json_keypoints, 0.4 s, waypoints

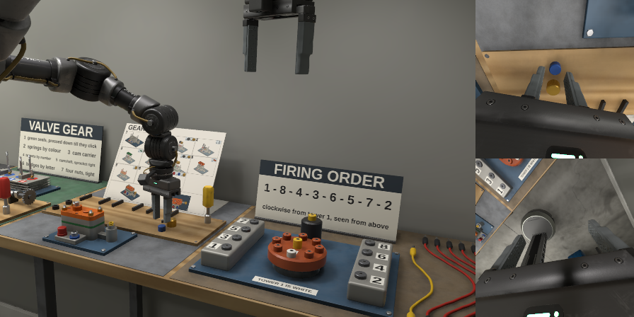R 499 -389 486, 0 0 -100, 0 -100 0, 110. L 584 157 45, 0 0 -100, -25 97 0, 35. Camera 36 -891 484, 60 77 -22, 79 -61 3
{"right": {"points": [499.1, -389.1, 606.5, 499.1, -324.1, 486.5, 499.0, -454.1, 486.4]}, "left": {"points": [584.2, 156.7, 165.0, 577.2, 183.4, 45.1, 590.8, 130.4, 45.0]}}

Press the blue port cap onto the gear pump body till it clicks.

{"right": {"points": [499.2, -389.3, 606.3, 499.2, -324.2, 486.3, 499.0, -454.2, 486.2]}, "left": {"points": [584.1, 157.2, 149.9, 577.2, 184.0, 30.0, 590.8, 130.9, 29.9]}}
